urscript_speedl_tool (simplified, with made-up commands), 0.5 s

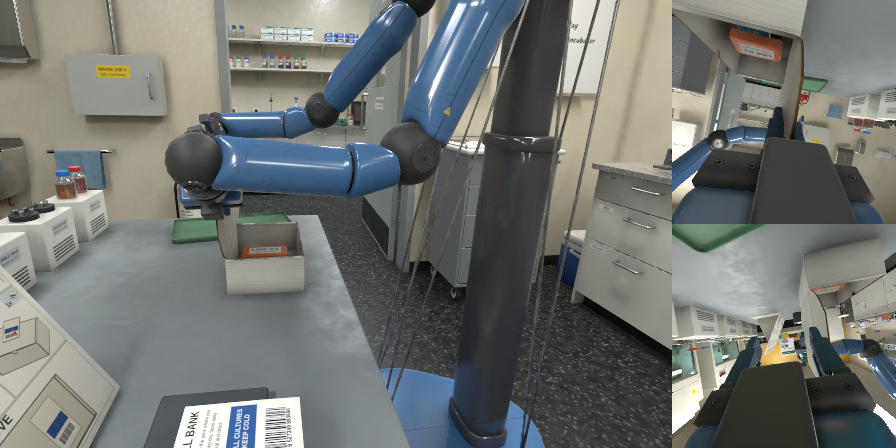R -317 196 1009, 14 52 -85, 99 0 16, 69. L -212 197 721, -11 52 85, -99 3 -14, 7. Base. Camera 1152, 1 30 95, 100 -2 0

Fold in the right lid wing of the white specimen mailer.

right: speedl(in_tool([-0.032, 0.080, 0.090, -0.02, -0.03, 0.05]), a=5)
right: rq_move(67)
left: speedl(in_tool([0.000, 0.000, 0.000, 0.00, 0.00, 0.00]), a=5)
left: rq_move(254)
set_base([0.000, 0.000, 0.000])
